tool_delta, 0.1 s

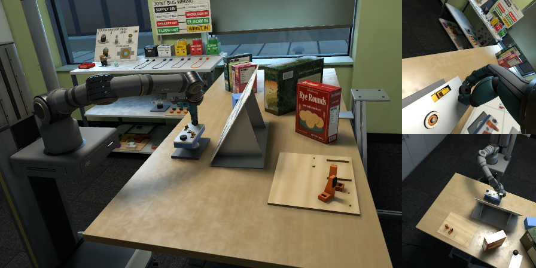R -71 493 1215, 0 100 -2, -1 2 100, 21, tips 13 21 104, 20 54 106, 6 55 106. Base. Camera 586, -4 41 91, 100 9 0

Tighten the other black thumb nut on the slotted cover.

R499498497499501573483t501516496i498493497m499494497 B500500500
